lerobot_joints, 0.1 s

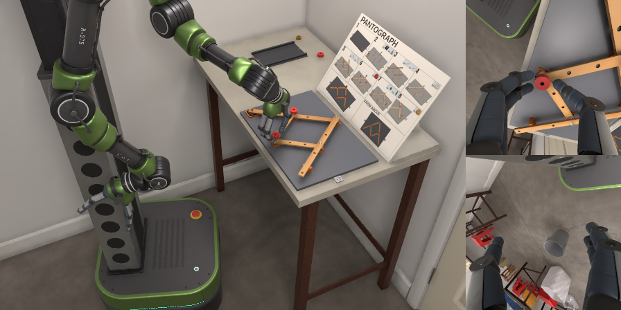R joints -14 -29 63 11 -105 14, -81 -238 718, -52 -11 -85, 85 -6 -52, 126, tips 0 -75 146, 12 74 147, -12 74 147. L joints -46 12 70 -40 -79 -90, 451 -64 856, 0 -1 -100, 80 60 0, 30, tips 0 24 146, 12 -23 147, -12 -23 146. Torso joints 779. Base. Camera 290 -1223 1869, 2 73 -69, 100 -6 -4
{"right_j1.pos": -14.0, "right_j2.pos": -28.6, "right_j3.pos": 62.9, "right_j4.pos": 11.0, "right_j5.pos": -105.4, "right_j6.pos": 14.1, "right_grip.pos": 100, "right_thumb_x.pos": 0.0, "right_thumb_y.pos": -74.9, "right_thumb_z.pos": 145.6, "right_index_x.pos": 11.5, "right_index_y.pos": 73.6, "right_index_z.pos": 146.7, "right_middle_x.pos": -11.5, "right_middle_y.pos": 73.6, "right_middle_z.pos": 146.7, "left_j1.pos": -46.0, "left_j2.pos": 12.4, "left_j3.pos": 70.0, "left_j4.pos": -40.2, "left_j5.pos": -79.3, "left_j6.pos": -90.3, "left_grip.pos": 24, "left_thumb_x.pos": 0.0, "left_thumb_y.pos": 24.2, "left_thumb_z.pos": 145.7, "left_index_x.pos": 11.5, "left_index_y.pos": -23.1, "left_index_z.pos": 146.6, "left_middle_x.pos": -11.5, "left_middle_y.pos": -23.1, "left_middle_z.pos": 146.4, "t1.pos": 779.0, "forward.pos": 0.0, "left.pos": 0.0, "turn_left.pos": 0.0}

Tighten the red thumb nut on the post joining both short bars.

{"right_j1.pos": -14.1, "right_j2.pos": -28.6, "right_j3.pos": 62.9, "right_j4.pos": 11.1, "right_j5.pos": -105.4, "right_j6.pos": 14.2, "right_grip.pos": 100, "right_thumb_x.pos": 0.0, "right_thumb_y.pos": -74.8, "right_thumb_z.pos": 145.6, "right_index_x.pos": 11.5, "right_index_y.pos": 73.6, "right_index_z.pos": 146.8, "right_middle_x.pos": -11.5, "right_middle_y.pos": 73.6, "right_middle_z.pos": 146.8, "left_j1.pos": -45.5, "left_j2.pos": 19.6, "left_j3.pos": 59.8, "left_j4.pos": -36.4, "left_j5.pos": -96.9, "left_j6.pos": -64.3, "left_grip.pos": 25, "left_thumb_x.pos": 0.0, "left_thumb_y.pos": 24.4, "left_thumb_z.pos": 145.6, "left_index_x.pos": 11.5, "left_index_y.pos": -22.8, "left_index_z.pos": 146.5, "left_middle_x.pos": -11.5, "left_middle_y.pos": -23.7, "left_middle_z.pos": 146.4, "t1.pos": 779.0, "forward.pos": 0.0, "left.pos": 0.1, "turn_left.pos": 0.0}
